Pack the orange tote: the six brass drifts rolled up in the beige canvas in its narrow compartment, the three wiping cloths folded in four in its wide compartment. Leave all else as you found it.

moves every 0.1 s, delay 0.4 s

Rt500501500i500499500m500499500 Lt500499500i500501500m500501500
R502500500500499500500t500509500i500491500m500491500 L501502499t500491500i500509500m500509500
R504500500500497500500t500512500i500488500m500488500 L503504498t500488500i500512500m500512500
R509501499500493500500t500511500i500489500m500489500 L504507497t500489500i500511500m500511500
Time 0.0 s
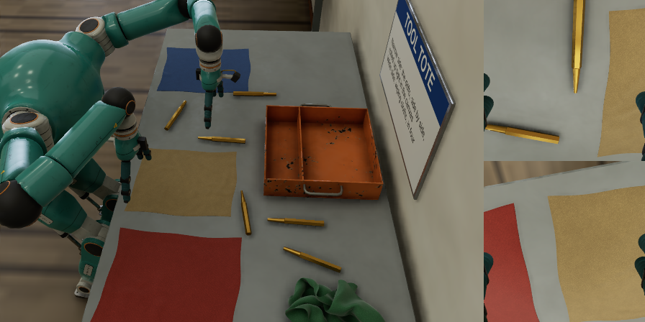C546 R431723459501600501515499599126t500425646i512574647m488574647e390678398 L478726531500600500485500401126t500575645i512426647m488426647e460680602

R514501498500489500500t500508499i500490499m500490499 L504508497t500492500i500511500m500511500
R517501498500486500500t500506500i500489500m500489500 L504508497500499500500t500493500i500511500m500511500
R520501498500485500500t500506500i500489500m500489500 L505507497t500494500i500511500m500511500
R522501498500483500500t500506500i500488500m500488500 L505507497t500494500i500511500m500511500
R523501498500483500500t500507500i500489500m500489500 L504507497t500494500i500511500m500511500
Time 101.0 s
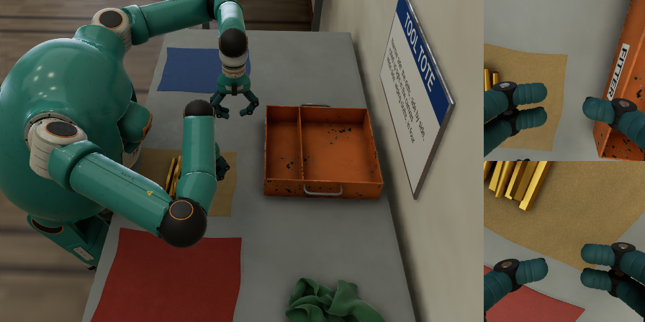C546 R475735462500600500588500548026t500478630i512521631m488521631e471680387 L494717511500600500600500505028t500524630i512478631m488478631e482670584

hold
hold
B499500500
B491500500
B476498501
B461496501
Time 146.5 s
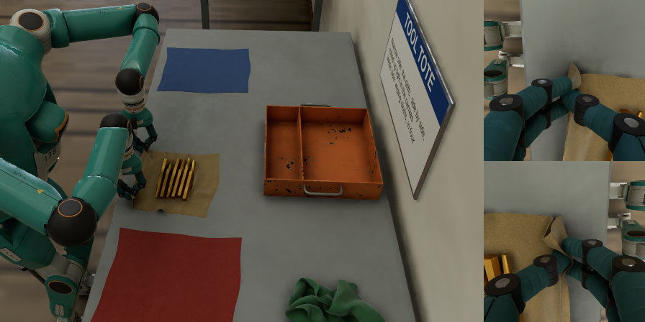C546 R424746465500600500400500504000t500497646i512506647m488506648e417683391 L425747511500600500600500496000t500506646i512499647m488498647e424683586

hold
hold
hold
hold
hold
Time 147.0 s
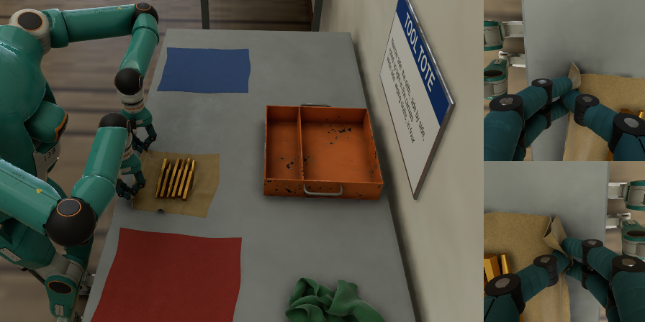C546 R423746465500600500400500504000t500497646i512506647m488506648e417683391 L425747511500600500600500496000t500506646i512499647m488498647e423683586

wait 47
R501501500 L501501500
R502503500 L502503500
R503505500 L503505500
R505505500 L504506500
R505506500 L505506500
R505506500 L505506500
R504505500 L504505499
R504504500 L503504499
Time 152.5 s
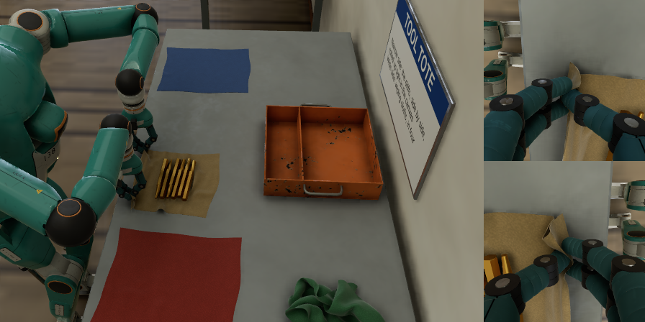C546 R424747465500600500400500504000t500497646i512506647m488506648e417684391 L425748511500600500600500496000t500506646i512499647m488498647e423684585

R503504500 L503503500
R502503500 L502503500
hold
hold
hold
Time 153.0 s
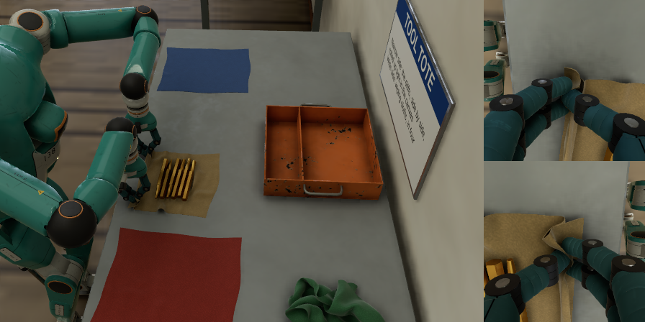C546 R427750465500600500400500504000t500497646i512506647m488506648e417685391 L428751511500600500600500496000t500506646i512499647m488498647e423686585

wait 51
R500502499t500530479i500475486m500473484 Lt500471481i500523486m500524486
R499503499t500516489i500487492m500485491 L500502500t500484489i500511492m500511492
R497503500t500494498i500505498m500504497 L498502500t500504497i500491498m500492498
R495502500t500481500i500515500m500515499 L496502500t500516500i500480500m500481500
R494501500t500479501i500517500m500517499 L494501500t500519502i500479501m500479501
R493500500i500514501m500517500 L493500501t500515502i500484501
R492501500t500492500i500506500m500512499 L493500501m500493500
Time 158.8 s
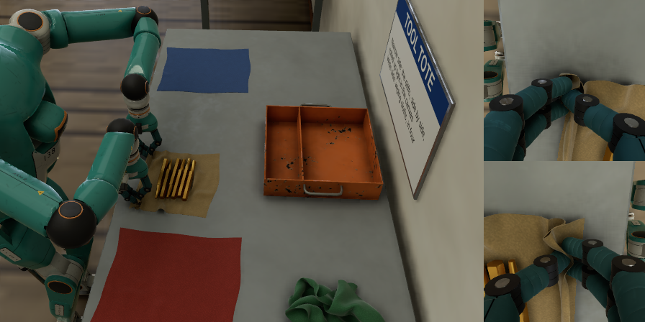C546 R427751465500600500400500504000t500497646i512506647m488506648e417686391 L428751511501600500600499496000t500506645i512498647m488498647e423686585

R492501500t500496500m500503500 L493501501i500498500m500499500
R492501500t500499500i500499500 L493501500i500501500
R491500500t500510497i500493498m500492499 L493500500
R492500500t500521492i500486495m500485496 L493500500
R494500501t500528487i500480492m500479493 L494501500t500499500
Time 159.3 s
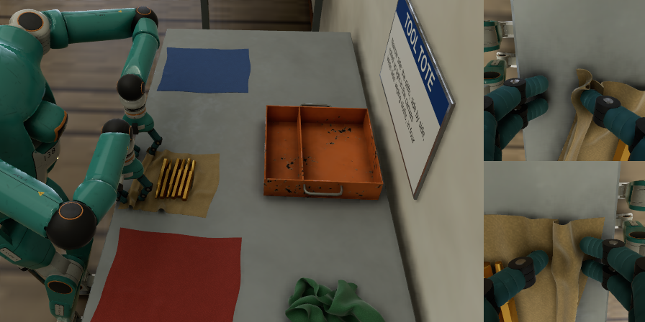C546 R424751465500600500400500504029t500477645i512522646m488523646e417686391 L425752511501600500600499496029t500524645i512478646m488478647e423687585

R496500501t500493503i500506502m500503502 L495501500
R497500500m500510504 L496500500t500498500
R498500500t500480508i500515505
R499500500t500492503i500506502
Rt500498501
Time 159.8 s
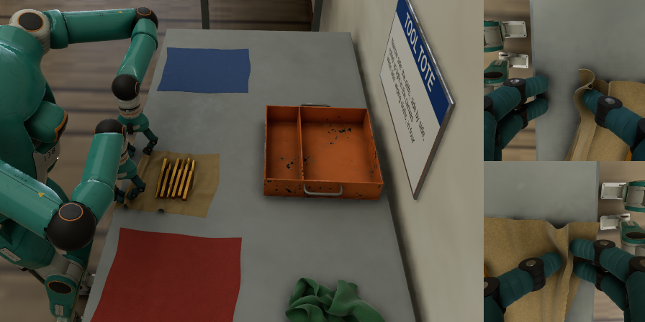C546 R420751465500600500400500504000t500493638i512509642m488512642e416687391 L422752511501600500600499496030t500525645i512478646m488478647e423687586

Rt500499500
hold
Lt500495500i500504500m500505500
L502500500
L503499500t500495500i500504500m500505500
L504499500t500495500i500504500m500505500
L505500500t500495500i500504500m500505500
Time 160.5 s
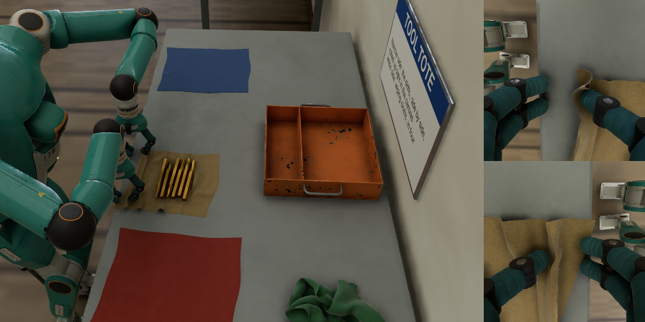C546 R419751465500600500400500504027t500477646i512522647m488521646e416687391 L421752511500600500600500496028t500523645i512478646m488478647e423687585

L505500500t500495500i500504500m500505500
L504500500t500495500i500504500m500505500
L504500500t500495500i500504500m500505500
L504500500t500495500i500504500m500505500
L503500500t500495500i500505500m500505500
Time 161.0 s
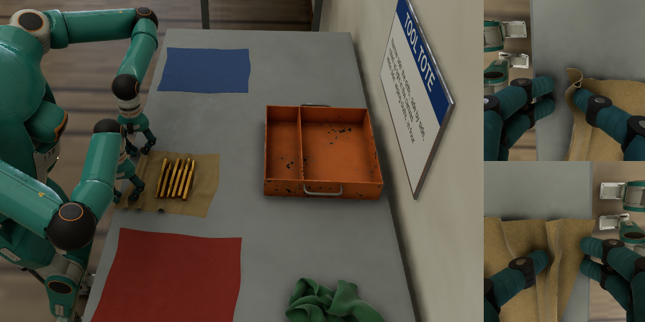C546 R419751465500600500400500504028t500477645i512522647m488521646e416687391 L422751511500600500600500496014t500516645i512484646m488485647e423687585

L502500500t500495500i500505500m500505500
Lt500495500i500505500m500505500
Lt500495500i500505500m500506500
Rt500500501 Lt500495500i500505500m500507499
Lt500498499i500506500
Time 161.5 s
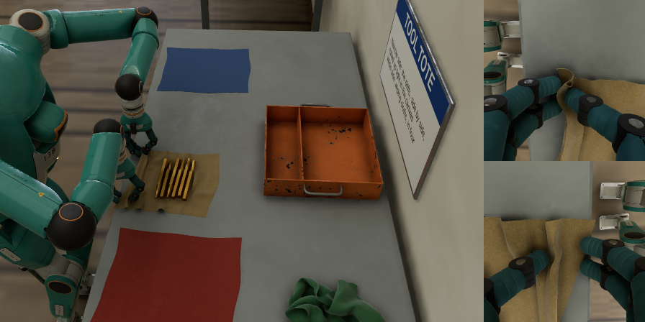C546 R419751465500600500400500504028t500477645i512522647m488521646e416687391 L424751511500600500600500496002t500509645i512489646m488491647e423687585

Li500507499m500504498
Lt500484492i500511494m500514493
Lt500472484i500519489m500522488
Lt500465477i500524485m500528484
Rt500500499
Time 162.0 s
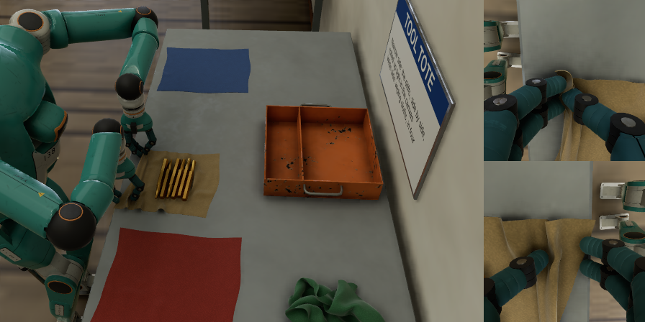C546 R419751465500600500400500504028t500477646i512522647m488521646e416687391 L424751511501600500600499496000t500507647i512494648m488494649e423687586

hold
L499499500
L497497500
L495496501
L493496502
L490497502
L487499502
L486500502
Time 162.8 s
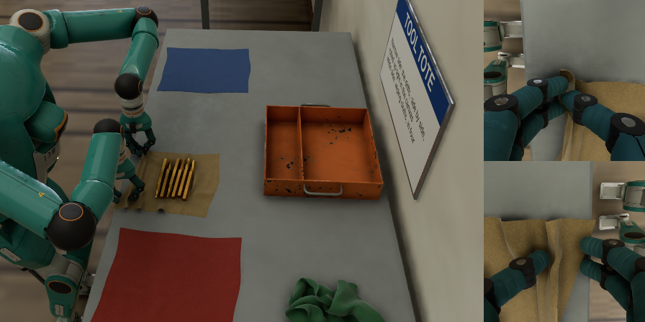C546 R419751465500600500400500504027t500477645i512522647m488521646e416687391 L424751511500600500600500496000t500505646i512495647m488495648e423686586

L487501502
L489501502
L490502502
L492502502
L493502502
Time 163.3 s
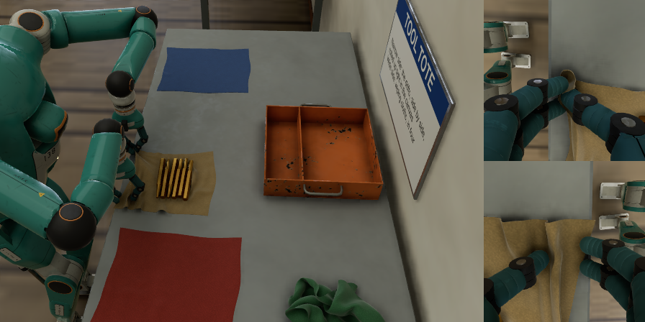C546 R419751465500600500400500504027t500477645i512522647m488521646e416687391 L418750512501600500600499496000t500505646i512495647m488495648e423686586

L495502502
L496502501e501498499
hold
hold
hold
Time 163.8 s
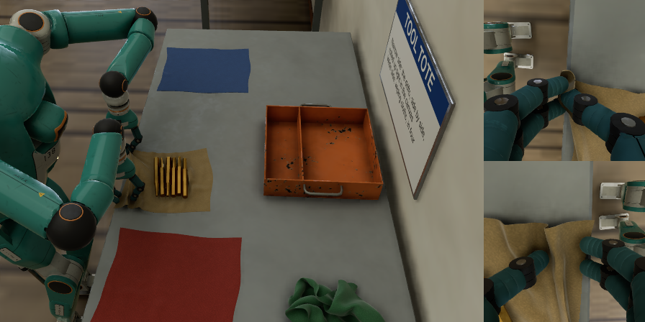C546 R419751465500600500400500504027t500477645i512522647m488521646e416687391 L414750513501600500600499496000t500505646i512495647m488495648e422688587

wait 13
Ri500501499
hold
hold
Ri500500501
Rt500499501
hold
hold
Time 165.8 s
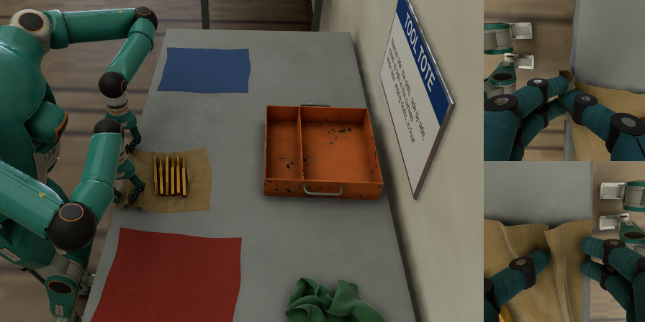C546 R419751465500600500400500504028t500477645i512522647m488521646e416687391 L413751513501600500600499496000t500505646i512495647m488496648e422687587

hold
hold
hold
hold
hold
hold
hold
hold
hold
Rt500499500
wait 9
Ri500499499
hold
hold
Ri500501500
Ri500501501
hold
hold
hold
hold
hold
hold
hold
R500501500
R500502500
R498502500i500501500
R496502500
R494502499
R492502499
R491502499
R491502499
R491502499t500501500
R491502498
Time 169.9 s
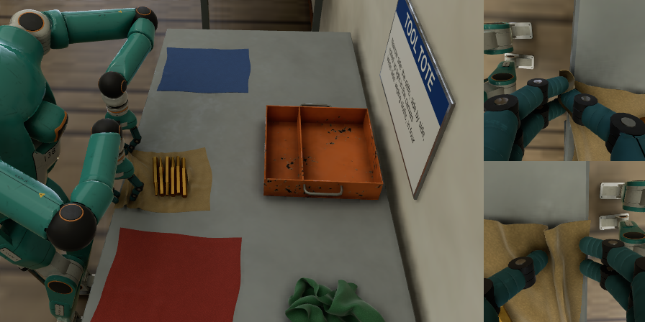C546 R418751465500600500400500504028t500476645i512521646m488521646e416687391 L413751513501600500600499496000t500505646i512495647m488496648e422687587

R491502498
R492502499t500502500
R494502499
R495502499
R496502499t500503500
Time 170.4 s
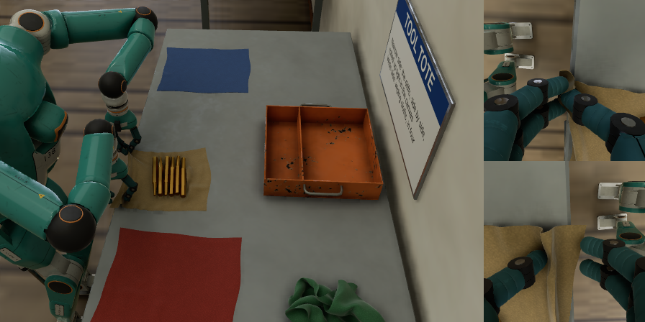C546 R414751465501600500400501504029t500476646i512522646m488521646e416688390 L413751513501600500600499496000t500505646i512495647m488496648e422687587

hold
Rt500504500
R498502499
hold
Rt500503499 Lt500468478m500527484
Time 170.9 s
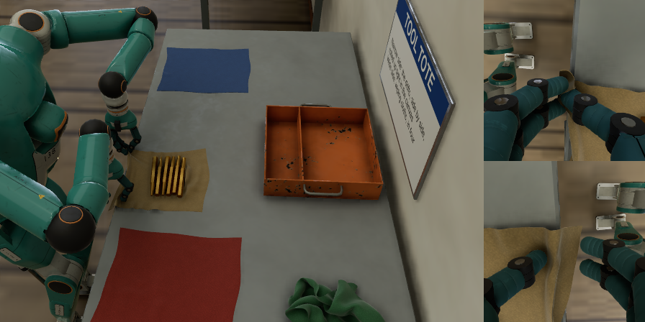C546 R411751464501600500400501504029t500475646i512522646m488521646e416688390 L413751513501600500600499496000t500505646i512495647m488496648e422687587

Rt500503499 Lt500478486i500515491m500517490
L499500500t500500495i500497497m500498496
L498500500t500516499i500484500m500484499
L497500501t500518500i500482500m500482499
L497500501t500517501i500484501m500484501
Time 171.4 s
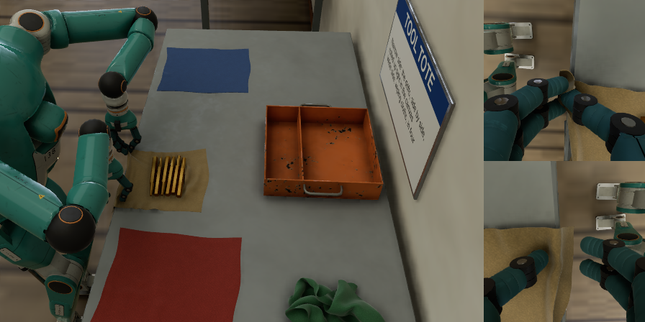C546 R411751464501600500400501504028t500477646i512522646m488521646e416688390 L413751513501600500600499496000t500505646i512495647m488496648e422687587

L497500500t500507500i500493500m500493500
L497500499t500501500i500499500
L497500500
Rt500501499 L496500500
L496500500
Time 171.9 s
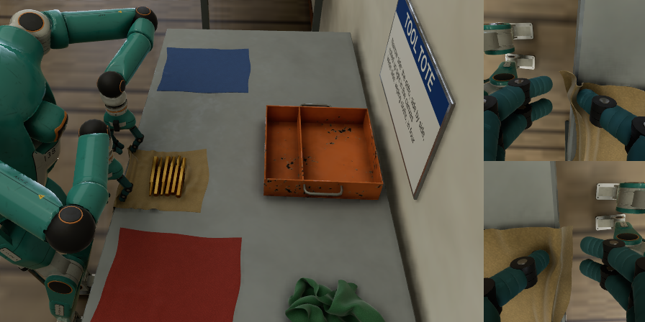C546 R411751464501600500400501504027t500478646i512522646m488521646e416688390 L412751513500600500600500496026t500522645i512479646m488480646e422687587

L497500500
L498500500
Rt500501500
hold
hold
